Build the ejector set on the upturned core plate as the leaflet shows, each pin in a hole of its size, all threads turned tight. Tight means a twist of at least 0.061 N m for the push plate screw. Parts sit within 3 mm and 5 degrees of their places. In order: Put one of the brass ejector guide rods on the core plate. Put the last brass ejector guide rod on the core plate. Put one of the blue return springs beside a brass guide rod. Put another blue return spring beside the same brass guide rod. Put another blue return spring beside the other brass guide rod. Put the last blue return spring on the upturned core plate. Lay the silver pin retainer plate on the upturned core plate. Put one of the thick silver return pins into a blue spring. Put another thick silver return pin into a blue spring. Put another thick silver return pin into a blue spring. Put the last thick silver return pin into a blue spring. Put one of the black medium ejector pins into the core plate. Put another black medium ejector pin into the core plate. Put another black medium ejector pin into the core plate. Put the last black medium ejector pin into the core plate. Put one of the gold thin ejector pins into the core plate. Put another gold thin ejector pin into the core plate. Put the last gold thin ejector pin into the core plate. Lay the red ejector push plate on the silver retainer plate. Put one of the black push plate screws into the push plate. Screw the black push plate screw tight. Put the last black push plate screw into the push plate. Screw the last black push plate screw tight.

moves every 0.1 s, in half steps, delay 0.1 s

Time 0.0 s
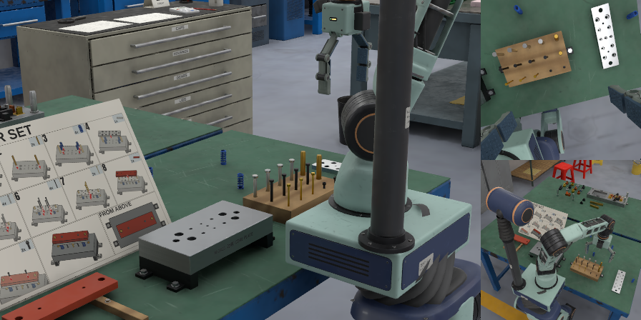C518 R555603667499600500564500577138e594517589

hold
B497497500
B492490500
B486483500
B484481501
B487485501
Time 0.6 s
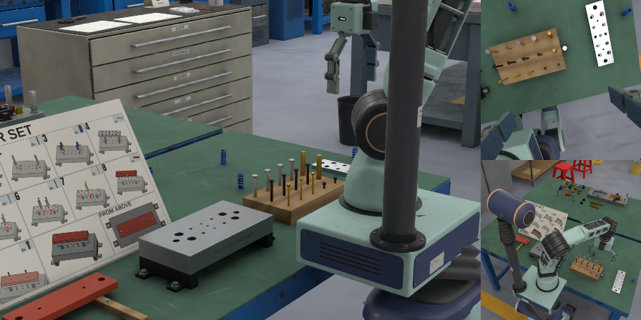C518 R563603668499600500563500577138e602517590

hold
hold
hold
hold
hold
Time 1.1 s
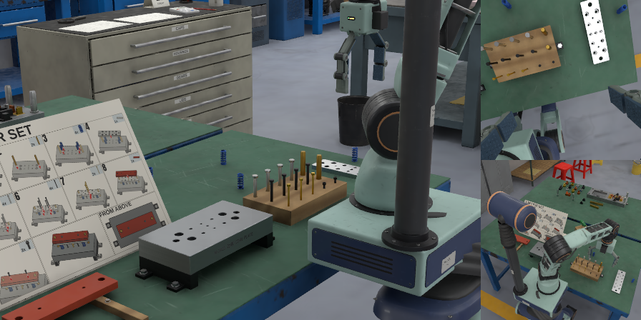C518 R565603668499600500563500577138e604517591

hold
R494506504500500500460
R487516509500500500460
R475532517500500500460
R463546524500500500460
R454554530500500500460e451490548
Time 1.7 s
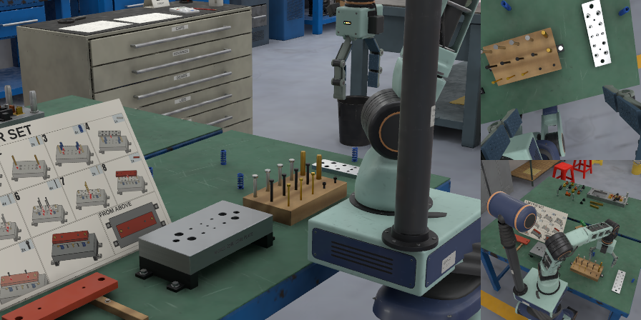C518 R561608671499600500563501577113e597515596

R450560533502500500460e463498558
R448562535502500500460e480510569
R450562535502500500460e496520578
R456562532502500500460
R467560522
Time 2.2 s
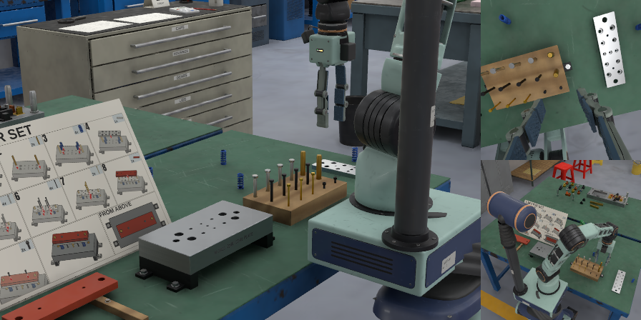C518 R549623679500600499564501577048e592517612

R481548513
R494530506
R498514500
R500506500
hold
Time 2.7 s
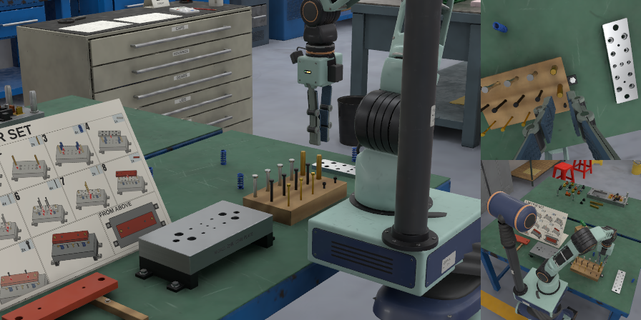C518 R544634682500600499564500577023e593522622

hold
R500510498
R498522496
R498536498
R498542498
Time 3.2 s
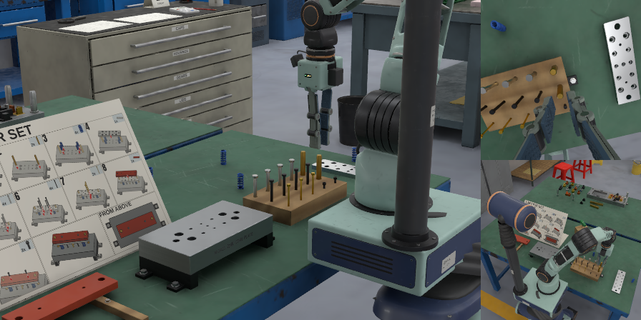C518 R544637682500600500564500577023e593523625

R500538498
R500526500
R500514500
hold
hold
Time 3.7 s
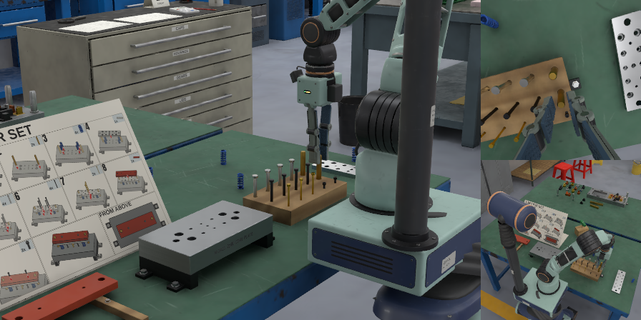C518 R544645681500600499564500577023e594525629

hold
R500500500500500500477
hold
hold
hold
hold
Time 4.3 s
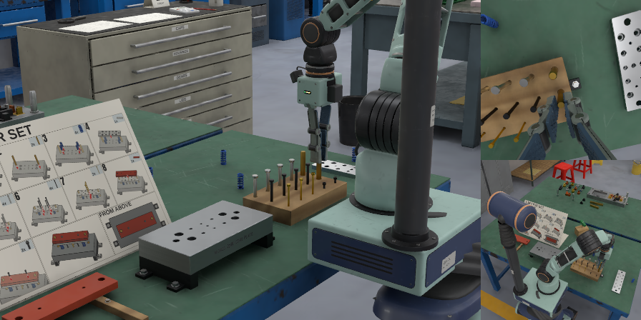C518 R544645681500600500564500577012e593525628

hold
Re488494493
Re477486489
Re473484489
R500494500
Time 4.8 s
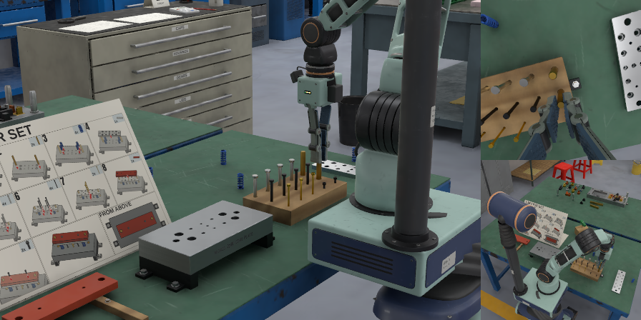C518 R544645681500600500564500577011e590523627

R500482500
R500460500
R500436500
R494416494
R485410479
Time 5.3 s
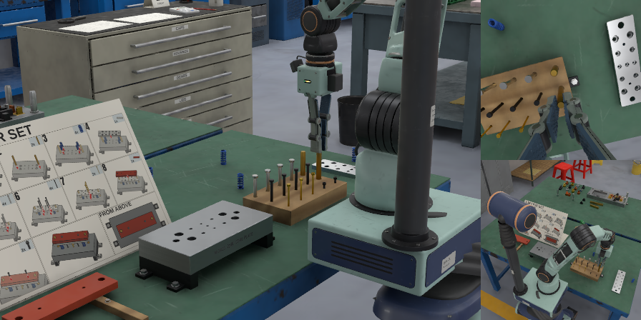C518 R544634681500600500564500577011e588518618

R470422458
R453450435
R448476429e432474424
R457490440e424480430
R467502450496500500500e399488431
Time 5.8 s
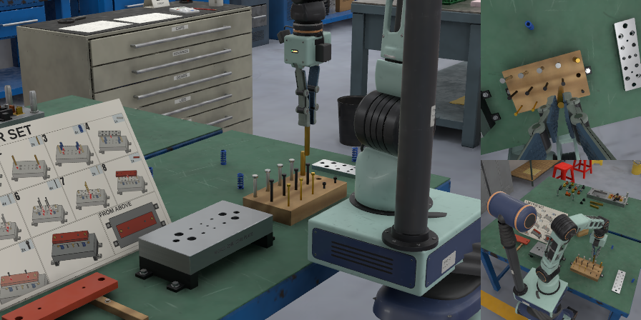C518 R535620669500600501564499577011e576512601

R470504456e380498422
R462498452500500500500e390508416
R449492435e417514406
R444496421e439518407
R438498415e451526407
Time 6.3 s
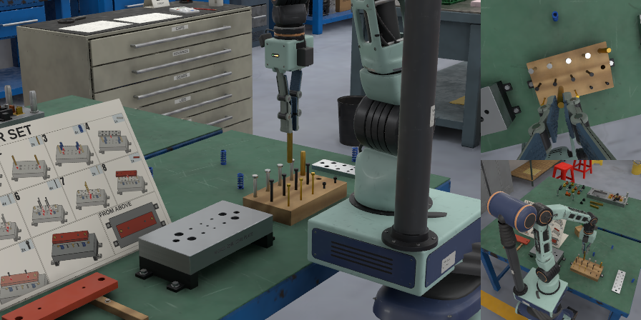C518 R522619652500600500564499577011e546513574

R438498415498500502500e443538401
R438500417e445544403
R438500417e466542414
R440500417e492534429
R440500417e505528438
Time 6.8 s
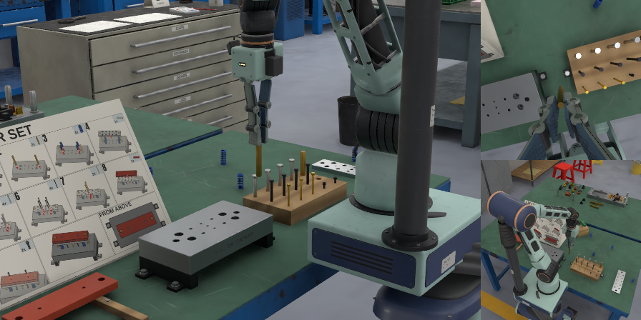C518 R505619629500600501564499577011e535525548

R438498415e509526444
R436498415e511526448
R438500415e510526454
R438500417e508524460
R438500415
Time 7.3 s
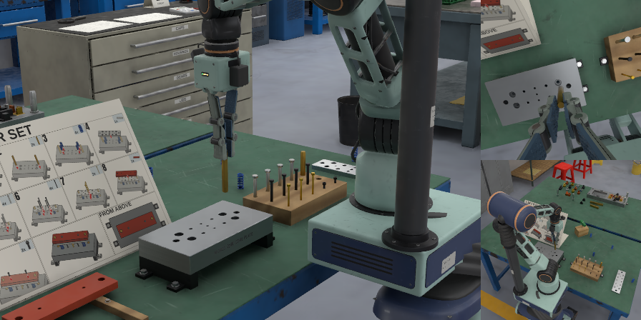C518 R488618606500600500563500577011e537533533

R436500415
R436498417
R444502425e492536466
R455512438e482548461
R468520458e485534473
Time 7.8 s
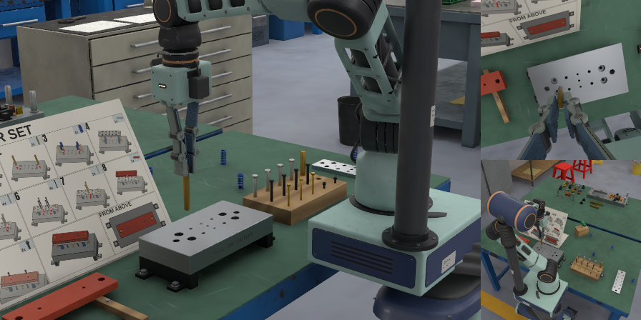C518 R472619584500600500563500577011e536542523

R483524481e494510494
R496522496e500494504
R500512500e502494504
Re502496502
R500500502502500500500
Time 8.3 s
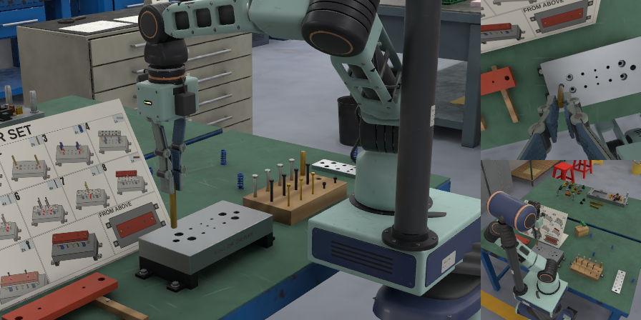C518 R469624579500600499564501577011e535543523

hold
Re502494504
Re507480514
Re513470523
Re515468527
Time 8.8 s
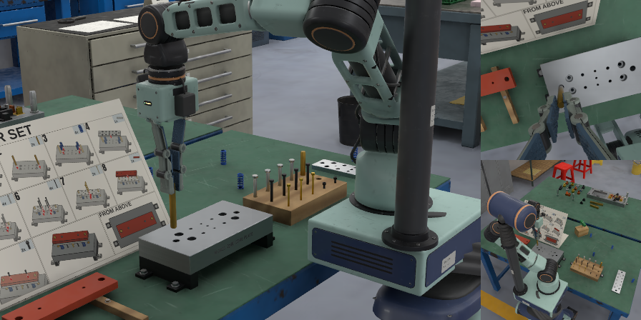C518 R469624579500600500564500577011e536540525

R502506498
R504518496
R504524496
R502522498
R500520500
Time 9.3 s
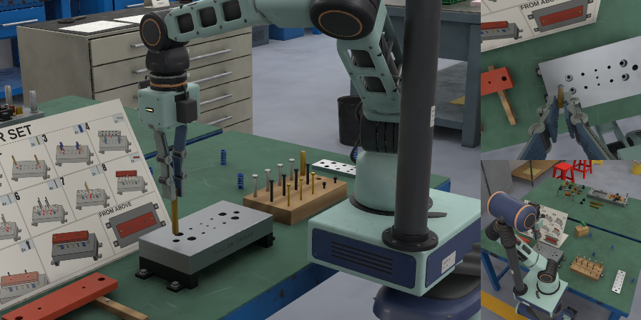C518 R470627579500600500564500577011e537538527

R500518500
R500510500
hold
hold
R500508502
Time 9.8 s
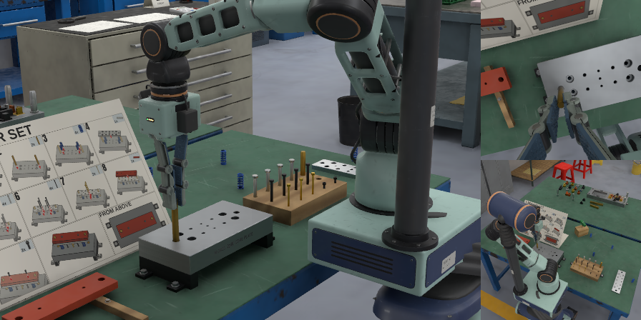C518 R470630579500600500564500577011e536539526

R500516502
R500520502
R500518502
R500512502
hold
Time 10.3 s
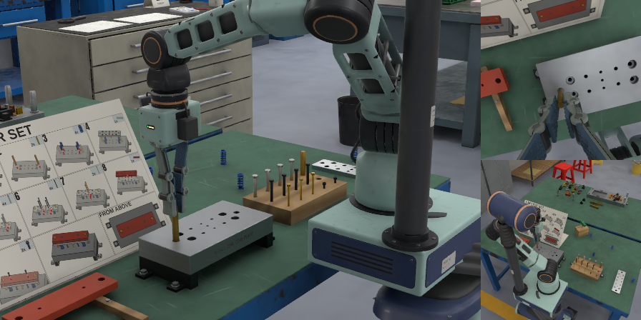C518 R470635579500600499564500577011e535539526

hold
hold
R500500500500500500511
hold
hold
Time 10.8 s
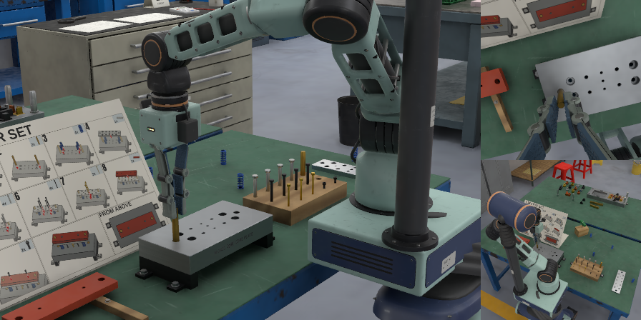C518 R470635579500600499564501577022e535539527

hold
R500492500
R500480500
R504462506
R509440516
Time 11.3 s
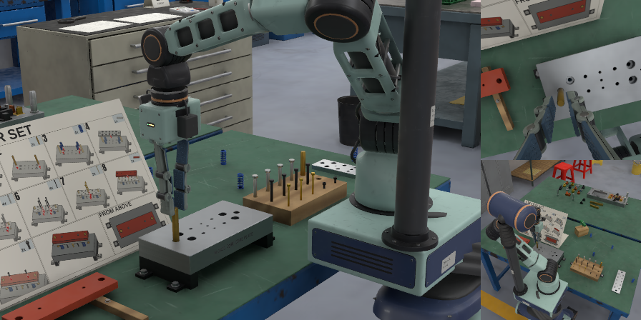C518 R470631579500600500564500577022e537538527

R522436537
R539456562e511476523
R550480581
R551498589
R553506591
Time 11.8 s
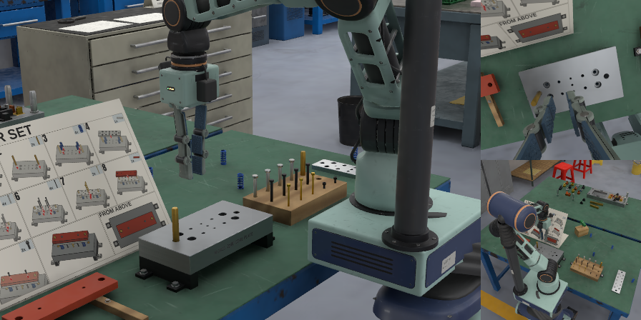C518 R480621597499600499564501577022e539530535

R553508589
R553508589e474490533
R555510589e468492534
R553510591
R555508591
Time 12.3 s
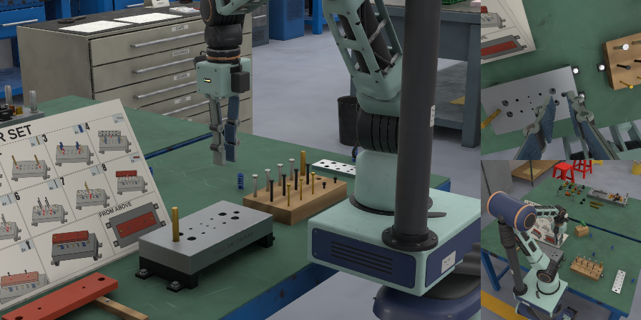C518 R495623621499600499564501577022e534524549

R555508591
R553510589
R553510591
R553508593e486488575
R553508591502500498500
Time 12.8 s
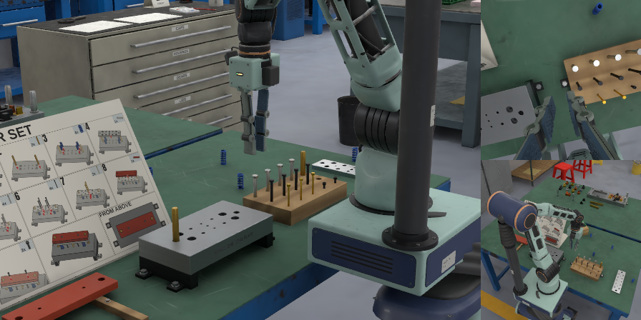C518 R510626646499600499563501577022e531519570

R553510589
R553510591
R553510591e478510577
R553510591e470518577
R551510589e474522577
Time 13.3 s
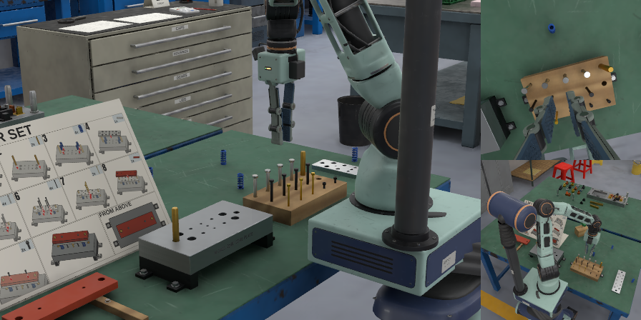C518 R524628671500600499563501577022e526520593

R552520585e476526579
R544534572e478530575
R531548552e479530565
R518558531e481528549
R507556516
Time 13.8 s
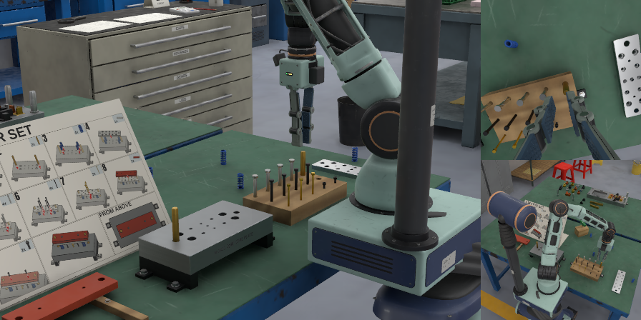C518 R535639688500600499563501577022e520528612

R502542506
R500524500
R500510500
R500502498500500500500
hold
